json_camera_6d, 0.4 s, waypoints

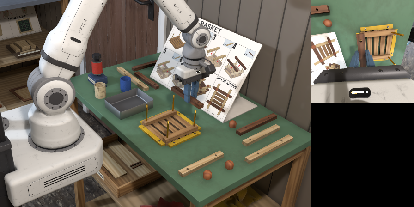R 118 -21 1398, -4 85 52, -81 29 -52, 19. Base. Camera 828, 3 -85 -53
{"arm": {"position": [0.118, -0.021, 1.398], "rotation": [0.591, 0.441, -0.676, -0.806, 0.286, -0.518], "gripper": 0.019}, "base": [0.000, 0.000, 0.000]}

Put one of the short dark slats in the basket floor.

{"arm": {"position": [0.111, -0.013, 1.401], "rotation": [0.598, 0.437, -0.672, -0.801, 0.291, -0.523], "gripper": 0.000}, "base": [0.000, 0.000, 0.000]}
